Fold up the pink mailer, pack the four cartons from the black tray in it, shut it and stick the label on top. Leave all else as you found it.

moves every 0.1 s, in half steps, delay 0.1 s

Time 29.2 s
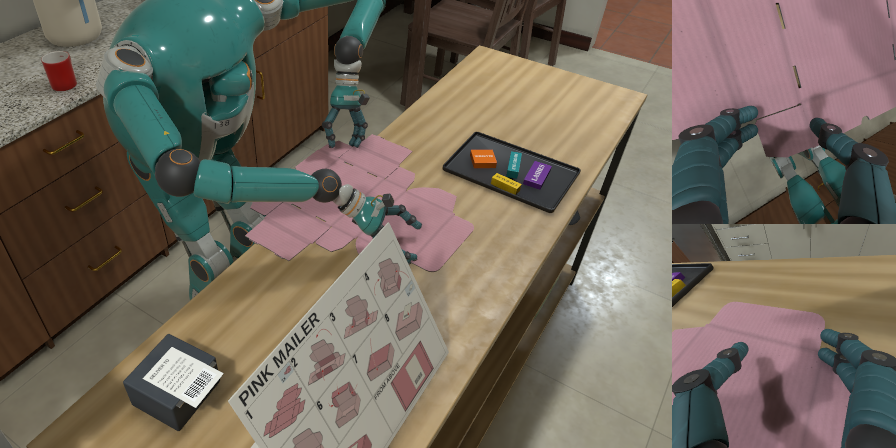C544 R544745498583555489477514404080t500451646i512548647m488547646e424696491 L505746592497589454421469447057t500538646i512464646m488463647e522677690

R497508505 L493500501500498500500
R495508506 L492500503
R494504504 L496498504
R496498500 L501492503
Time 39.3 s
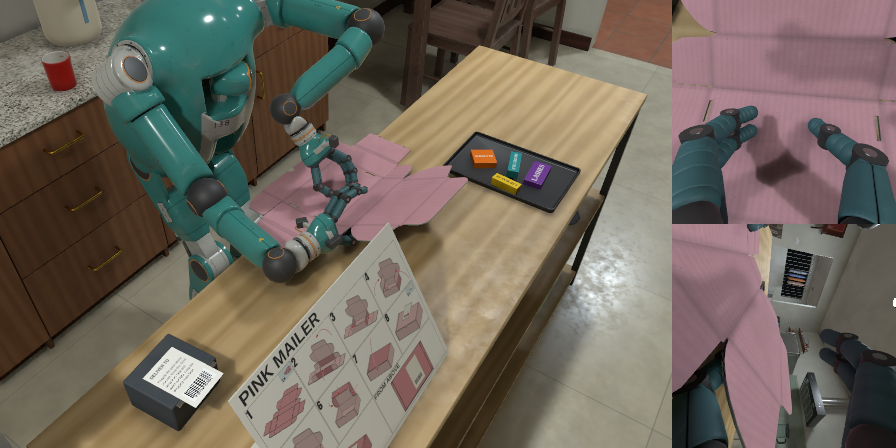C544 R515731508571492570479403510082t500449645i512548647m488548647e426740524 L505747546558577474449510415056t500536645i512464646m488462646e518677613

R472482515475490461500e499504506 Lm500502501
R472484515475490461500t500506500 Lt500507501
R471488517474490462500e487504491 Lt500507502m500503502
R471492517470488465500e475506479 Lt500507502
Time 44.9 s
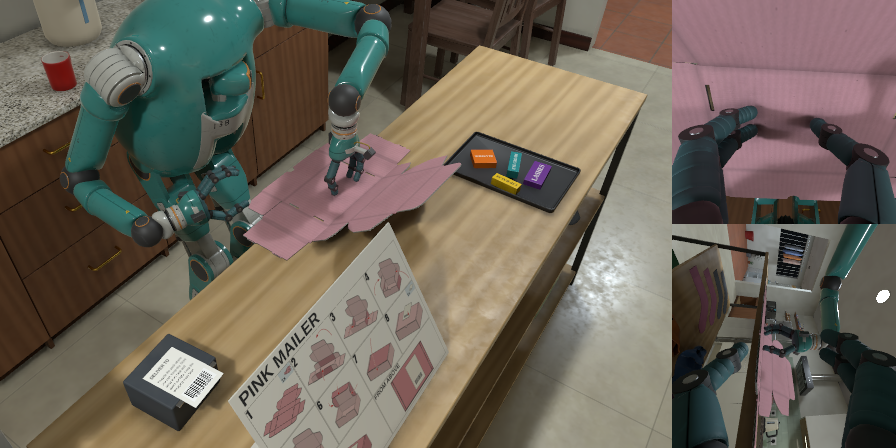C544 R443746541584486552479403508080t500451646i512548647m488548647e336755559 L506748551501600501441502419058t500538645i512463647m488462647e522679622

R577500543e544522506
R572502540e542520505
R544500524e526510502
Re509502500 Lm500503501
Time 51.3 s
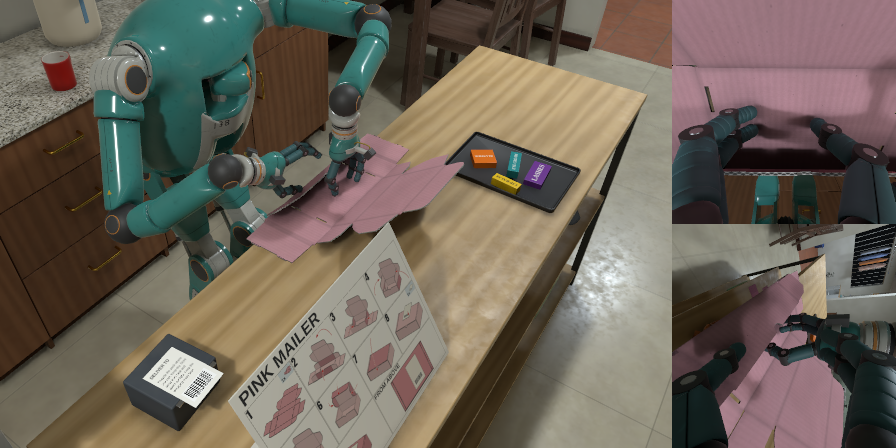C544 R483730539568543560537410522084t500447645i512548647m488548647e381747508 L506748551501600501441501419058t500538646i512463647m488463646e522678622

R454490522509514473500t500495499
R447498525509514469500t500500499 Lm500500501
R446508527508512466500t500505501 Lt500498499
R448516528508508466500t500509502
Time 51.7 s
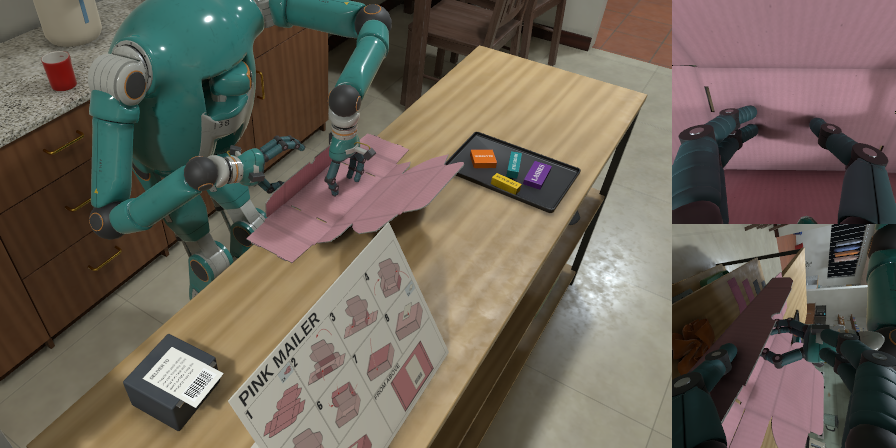C544 R473727543580525554521403513092t500438644i512548647m488548647e365755521 L506748551501600501441502419058t500537646i512462647m488463647e522678622

R461516521506506474500t500510502 Lt500499500i500499500
R483510507502502487500t500508501 Lt500501500i500498500
Rt500505500 Lm500499501
R503502499 Lt500502500
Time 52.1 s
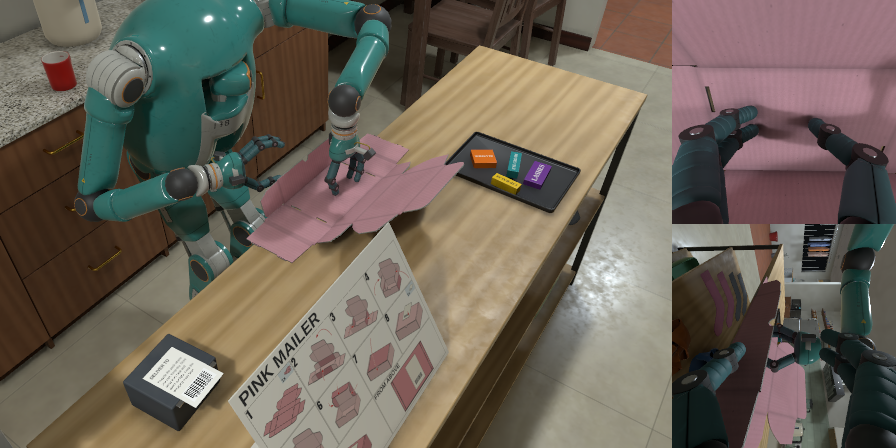C544 R465729547586508551504400509082t500449646i512548647m488548647e351758539 L506748551502600501441502419055t500536645i512463647m488464647e522678622

hold
Lt500502501
Lt500503501
R500502500 Lm500498501
hold
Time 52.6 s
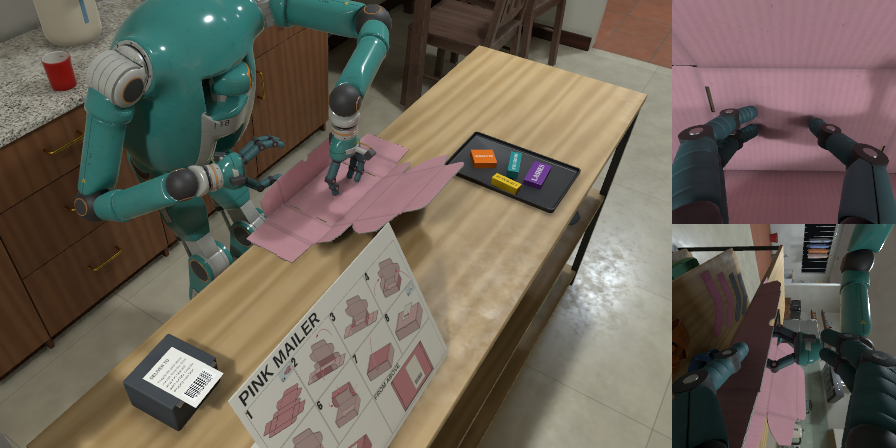C544 R465729547586508551504400509080t500451646i512548647m488548647e351758538 L506748551501600501441502419056t500536645i512463646m488464646e522678622

R502502501 Lt500504501
Lm500498502
hold
R496500496 L498518504t500505501m500497502
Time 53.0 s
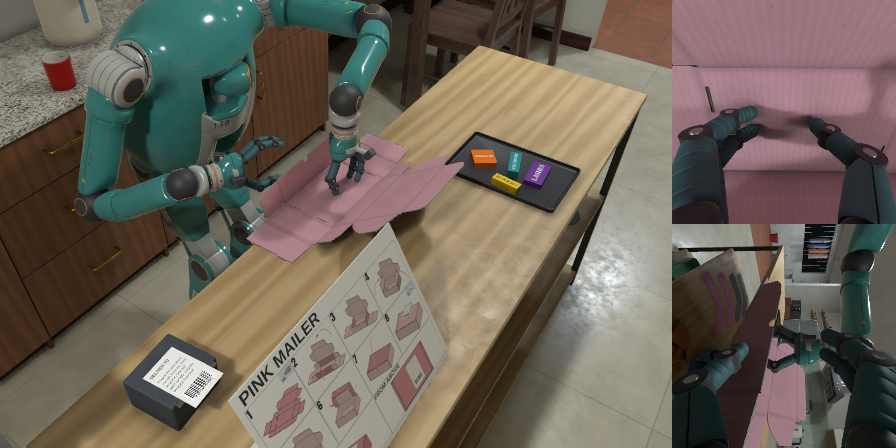C544 R465730547586508551504400509080t500451646i512548647m488548647e351758538 L506748551501600501441501419056t500536645i512463646m488464646e522678622

R465500471e472490502 L499498502500498500500
R435502447500498500500e446478500 L500476500499492502500t500505501i500498501
R420500440500496500500e439470497 L506462505496482503500t500501500i500501500
R421500438500496500500e446470496 L516464517496472504500t500498500m500501499
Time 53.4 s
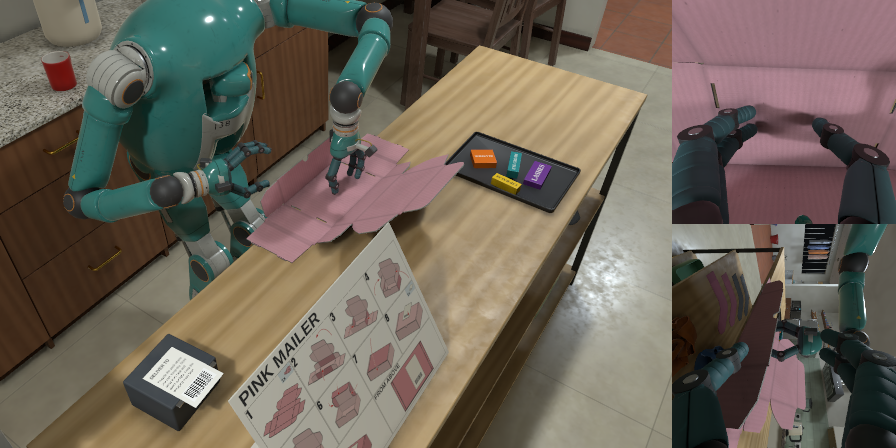C544 R455730540585508552504400509080t500451646i512548647m488548647e345756538 L507745551500600501445501417063t500541646i512461647m488461648e523677622

R442502437500494500500e470478483 L529484537496456509500
R470500436498488499500e501486462 L538496550494442513500
R512498435496482498500 L542502555493436514500t500499499
R551496434493478496500 L542502555495436515500
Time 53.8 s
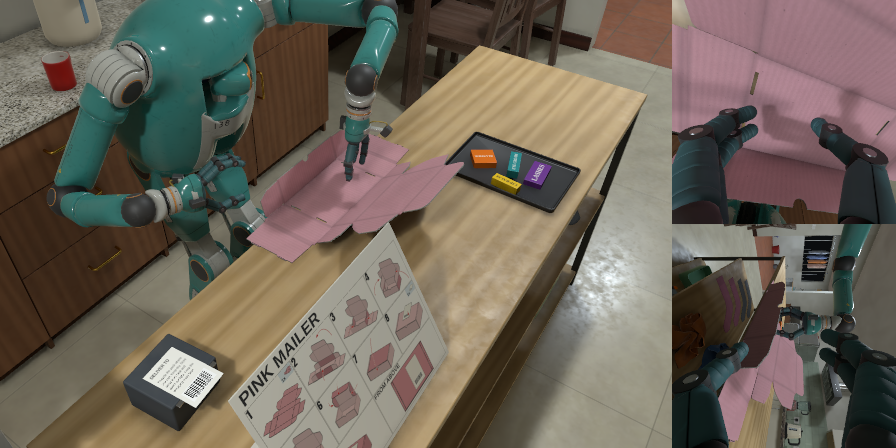C544 R445729526581508558502401511080t500451646i512548647m488548647e338751534 L513741560494600495478494403059t500539646i512462647m488463647e527675634

R571498433491476496500 L539504555496436516500
R580496433493476496500e612484410 L539500555496436518500
R583498436496482496500e611482430 L541502556499436520500
R583502441496492496500e599480449 L541502556500436522500
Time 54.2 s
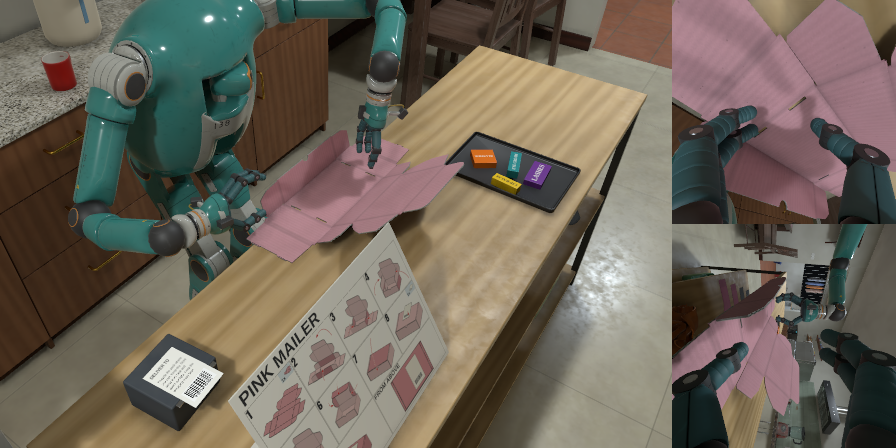C544 R461728512570509571496401516080t500451646i512548647m488548647e359748513 L522741572486598487529491405059t500538645i512462647m488463647e530676652

R586506444500502496500 L542500555500436522500
R586510449504512496500 L539502555502440523500
R588514454509524496500 L536506549503446521500
R588516457512530495500 L530510542504454520500
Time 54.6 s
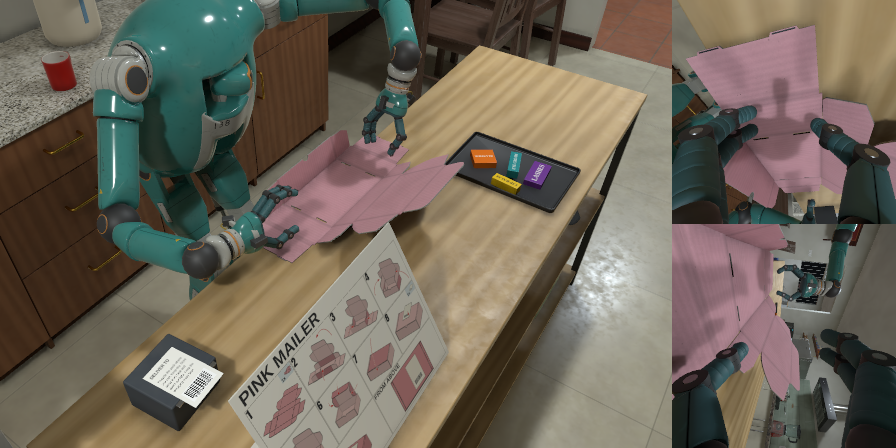C544 R480729500572504569492401514080t500451646i512548647m488548647e379744505 L530741584478595478570500429059t500539645i512462647m488463647e529676667

R587518461512530495500e555512520 L517520524503472513500
R585518469509528496500e555510523 L507530508
R579514490508516497500e557502515 L501536503500498500500
R572508513505500498500 L500534500
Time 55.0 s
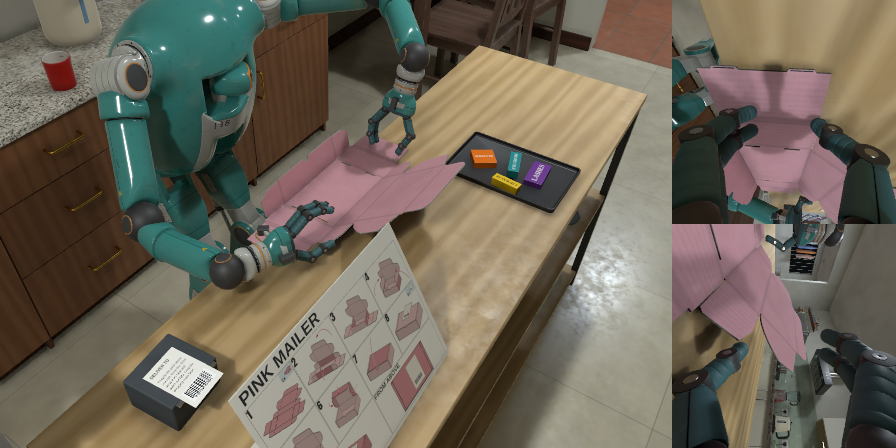C544 R499732492584496554491401508080t500451646i512548647m488548647e392745508 L534746588475594475581507442059t500539645i512462647m488463647e528678673

R565504535503488499500 L500526500
R561502548500478500500 L499522502
R558502549500476500500 Li500502501
R551498546497476496500 L499522502t500501501
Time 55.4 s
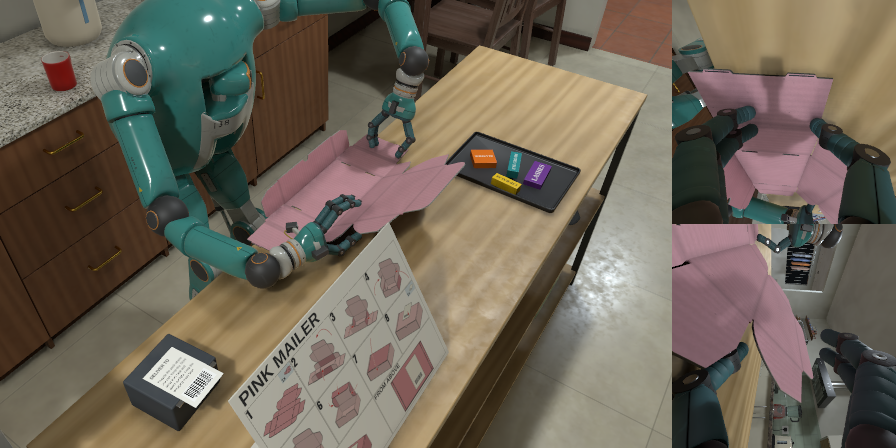C544 R511732499578495562489401505080t500451646i512548647m488548647e406741508 L534748588476594475582506443058t500538645i512461646m488463647e528679673

R526488533488482483500 Li500503501
R500478518478488467500
R487474509476490459500 Li500504501
R482470509474490458500 Li500505501
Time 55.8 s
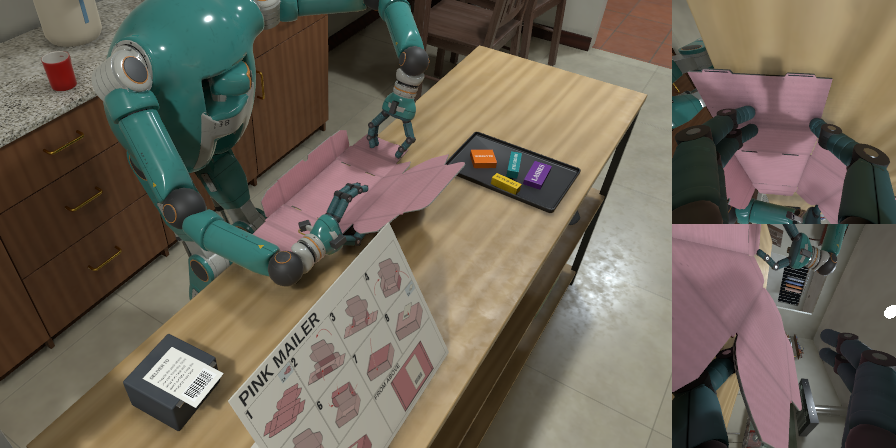C544 R516729508567490574471405514080t500451646i512548647m488548647e417735509 L534748588476594475582506443058t500537645i512461646m488463647e528679673

R481474511471488459500 Lt500502502
R479474512471488459500
R476476513470488461500e509494500 Li500506501
R475478514468488462500 Li500506501
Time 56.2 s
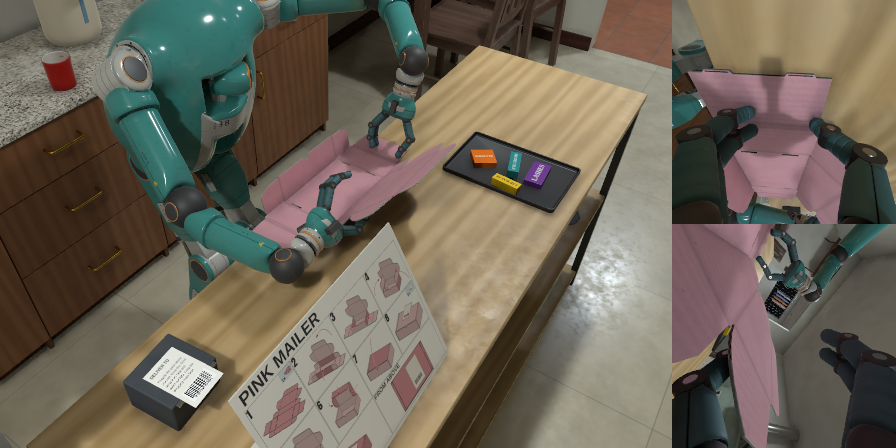C544 R511723511557487581441424529080t500451646i512548647m488548647e418733508 L534748588476594474582505443058t500537646i512461646m488463647e528679673

R477480515467488463500 Lt500503501
R474484516466488465500 Li500507501
R471490519465488467500
R468496520463488466500 Li500507501
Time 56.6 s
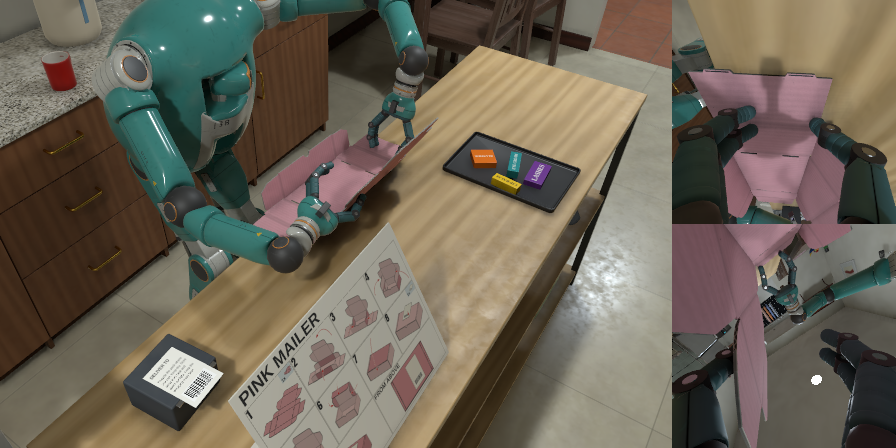C544 R505719515546495588421453539081t500450646i512548647m488548647e418733507 L534748588476594474582505443058t500537646i512461647m488463647e528679673

R465500521463490466500 Lt500503500
R464502522462490468500t500502500 Li500508500
R463506524461490470500 Lt500503500
R462508522462486472500
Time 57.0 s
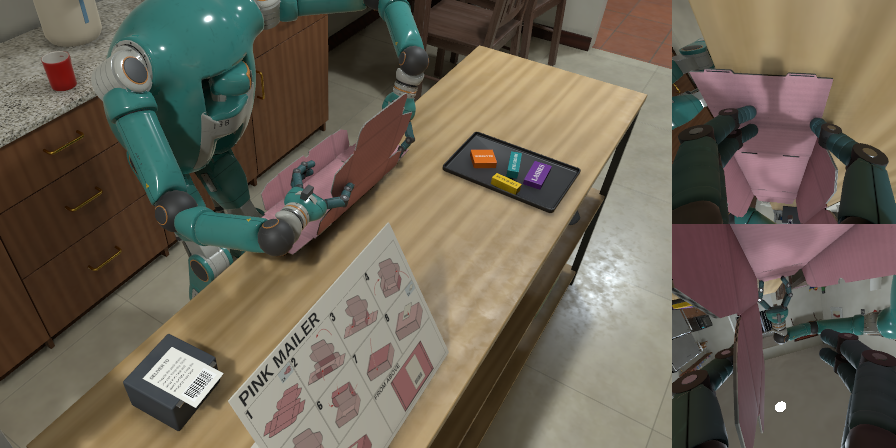C544 R496719520540510591410487541081t500450646i512548647m488548647e413735505 L534748588476594475582506443058t500538646i512462647m488463647e528679673

R467510513465476476500
R473512505469468478500t500503500e499464466
R478514500470466480500e495450455
R480518499468466484500t500503499e501446458
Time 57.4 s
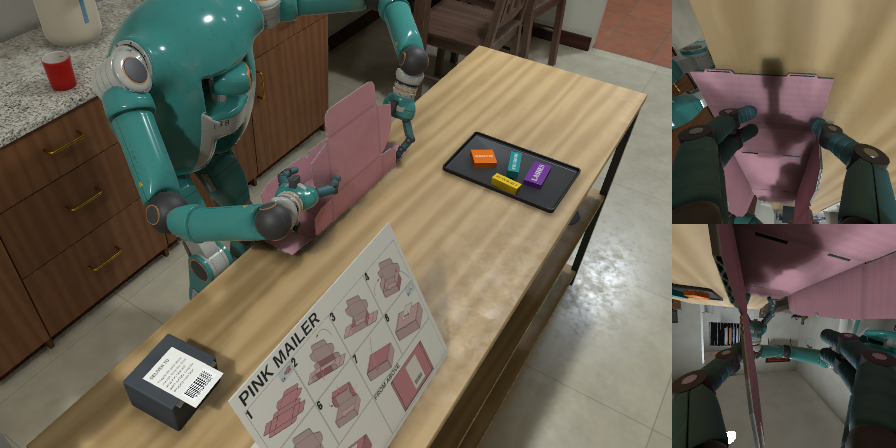C544 R489722522529526592404512527081t500450646i512548647m488548647e410732501 L534748589476594475582506443059t500538645i512462647m488463647e528679673

R487518496467462486500e513440464 Li500508501
R491520491468460488500t500503500e525436472 Le501502494
R497522487470460489500e530434479
R500522487469462491500e530434484 Li500508500
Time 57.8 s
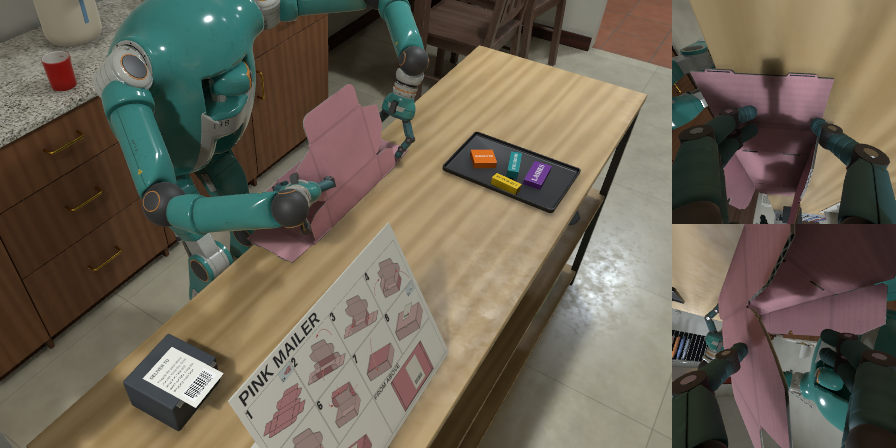C544 R485727521505549587404527490080t500451645i512548647m488548647e412719493 L534748588475594475582506442059t500538645i512462647m488463647e528679673

R502522487466464492500e530438488
R504520488466464492500e530440493
R507522490464464491500e530442495
R510522489462464492500e528444498
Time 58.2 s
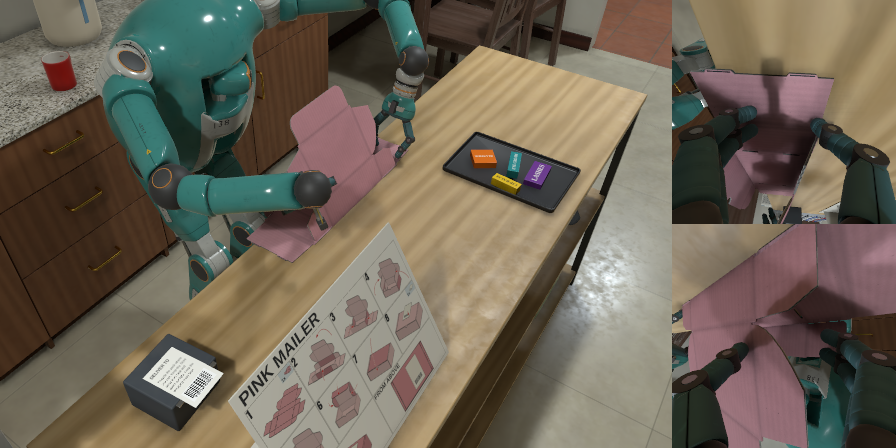C544 R484731518486569571414527457080t500451645i512548647m488548647e419705491 L534748588475594475582506443059t500538645i512462647m488463647e528678673

R513522488462466492500e526446502 L500524500502500501500i500509500
R514522489462468492500e521446502
R516522490460468491500e521446504
R516520490461470489500t500501501e516452504 Lt500502501
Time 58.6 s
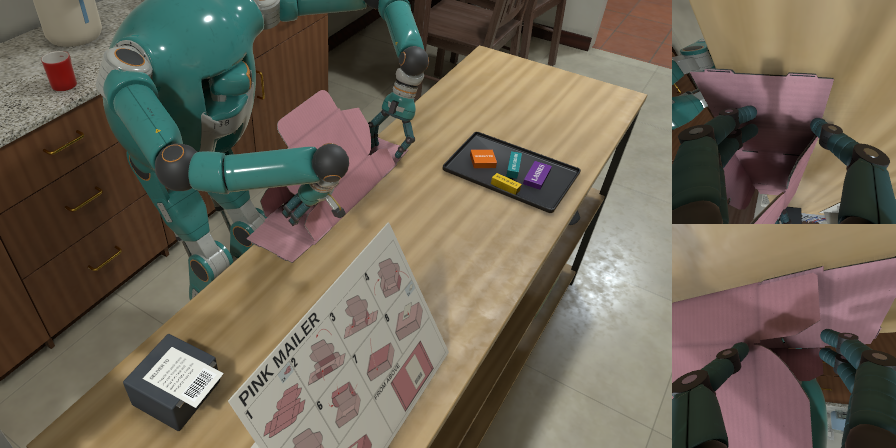C544 R487736516477588542430515430079t500452645i512548647m488548647e425693491 L534748588476594475582506443059t500538645i512462647m488463647e528678673

R508516497462478481500e491464491
R498518504463488475500
R493514505470494474500
R489516508480496481500 Lt500501501
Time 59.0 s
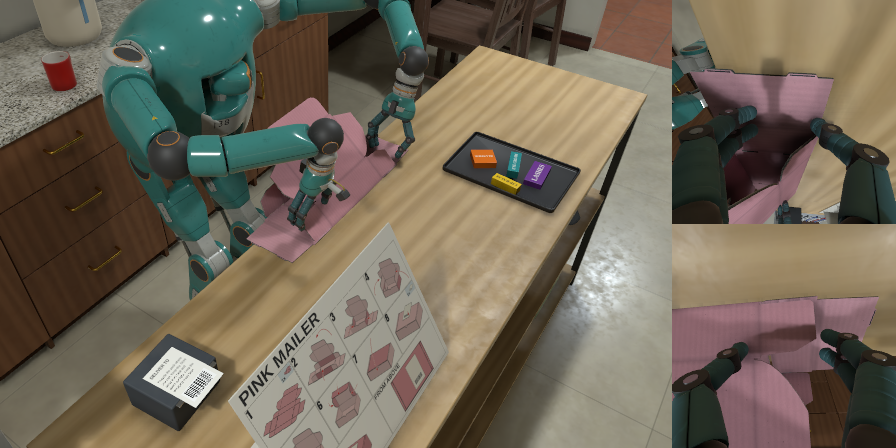C544 R488739514489599513442504419080t500451646i512548647m488548647e423684489 L534748588476594475582506443059t500538645i512463647m488463647e528678673

R493516505489496490500
R496516504
Rt500502500 Li500509500
hold
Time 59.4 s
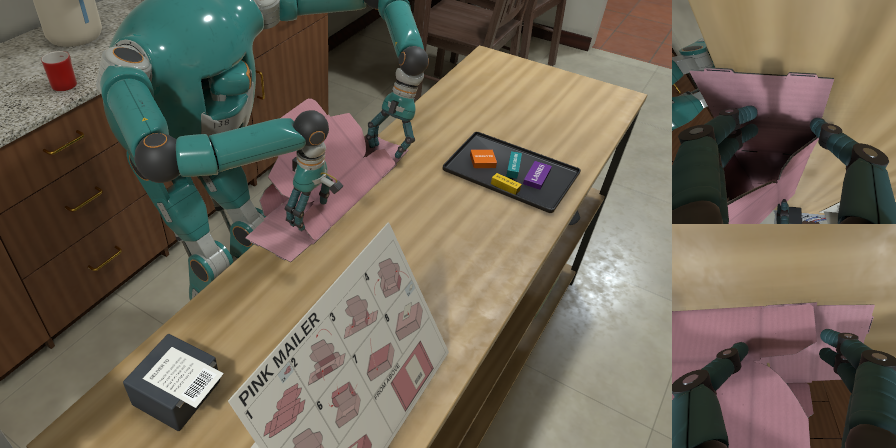C544 R487739515498600507443504418080t500451646i512548647m488548647e418684486 L534748588476594475582506442058t500538646i512463647m488463647e528678673

hold
hold
hold
hold
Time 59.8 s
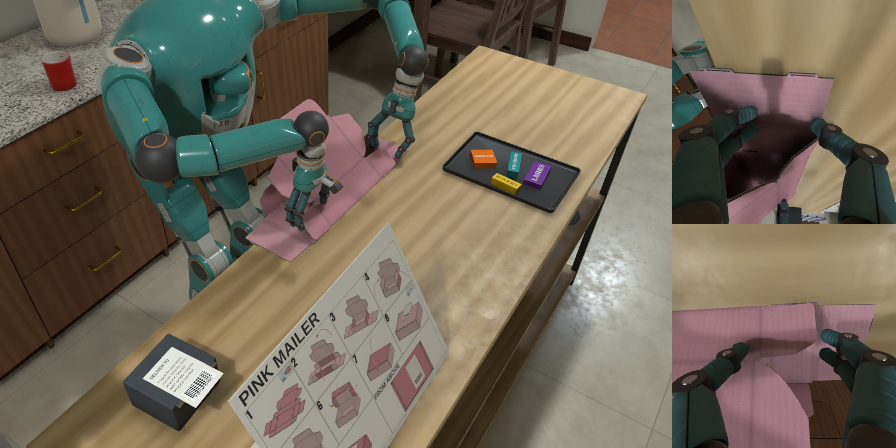C544 R487739515498600507443505418080t500451645i512548647m488548647e418684486 L534748588476594475582506443058t500538646i512463647m488463647e528678673

hold
hold
hold
Rt500501501
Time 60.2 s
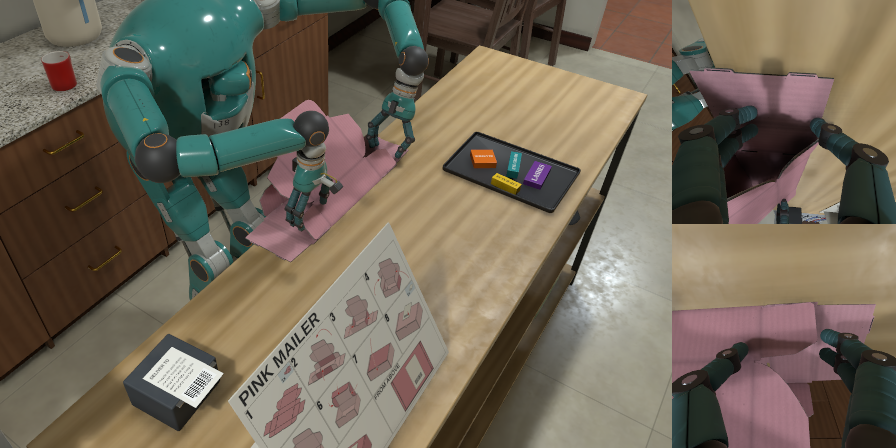C544 R487739515498600507443504418080t500451645i512548647m488548647e418684486 L534748588476594475582506443058t500538646i512463647m488463647e528678673

hold
hold
hold
hold
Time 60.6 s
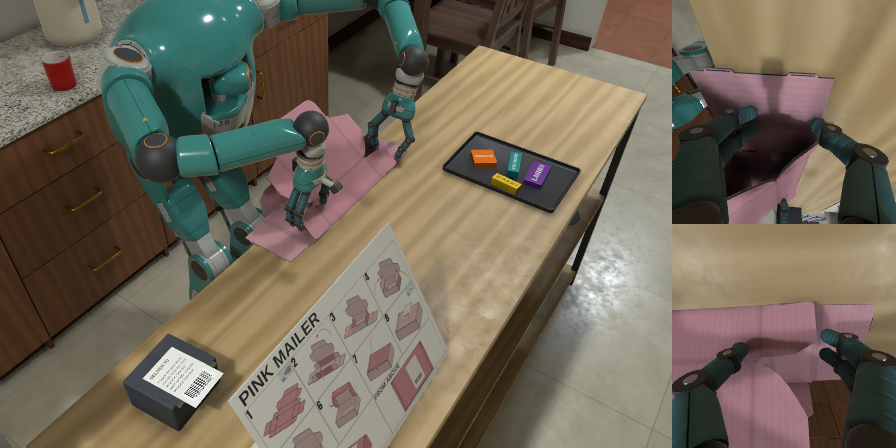C544 R487739515497600507443504418080t500451646i512548647m488548647e418684486 L534748588476594475582506443058t500538646i512463647m488463647e528678673

hold
hold
hold
Lt500501500
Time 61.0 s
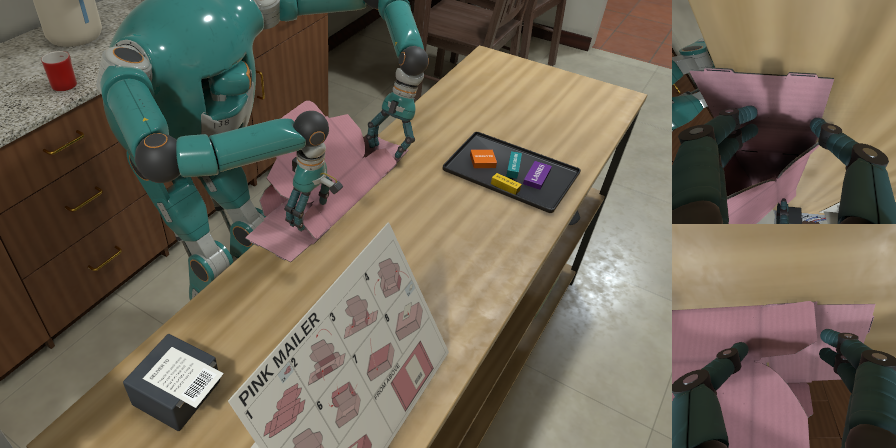C544 R487739515497600507443504418080t500451646i512548647m488548647e418684486 L534748588476594475582506443058t500538646i512463647m488463647e528678673

hold
hold
hold
Rt500502500
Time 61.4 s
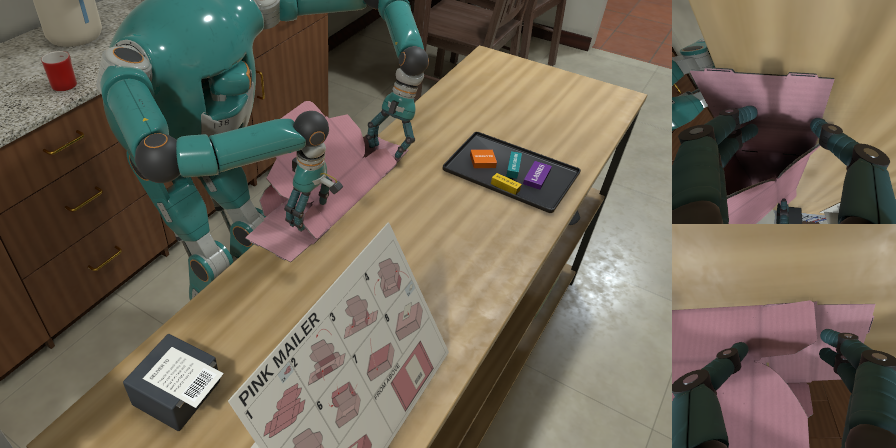C544 R487739515497600507443504418080t500451646i512548647m488548647e418684486 L534748588476594475582506442058t500538645i512463646m488463647e528678673

hold
hold
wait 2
Lt500501501
hold
